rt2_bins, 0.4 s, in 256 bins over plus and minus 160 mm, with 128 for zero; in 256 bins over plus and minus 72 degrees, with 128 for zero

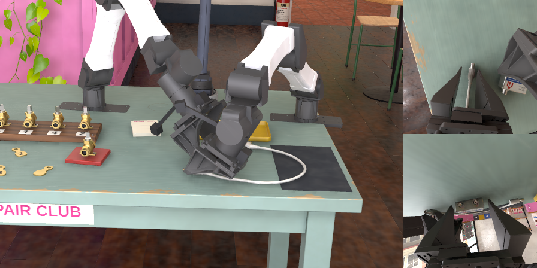R 396 40 815, 28 63 -73, -92 40 0, 75. L 499 23 819, -14 -45 -88, -95 32 -1, 34. Camera 1857 145 1390, -94 -7 -34, -9 100 3

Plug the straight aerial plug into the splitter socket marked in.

0 129 129 128 128 128 128 0 127 128 124 128 129 128 141
